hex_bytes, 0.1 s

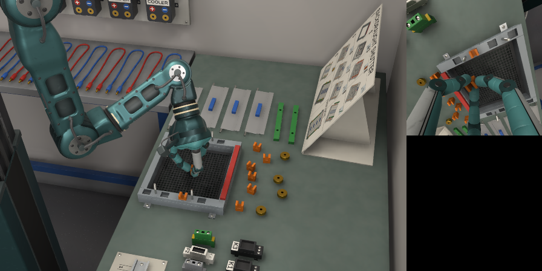R -61 917 934, 0 100 0, -35 0 94, 12, tips 0 -16 153, 9 5 151, -14 8 152. Base. Camera 1022, -2 66 75, 100 4 0

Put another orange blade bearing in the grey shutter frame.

800800800800800800FFE8008008008008008008008008006A9800802
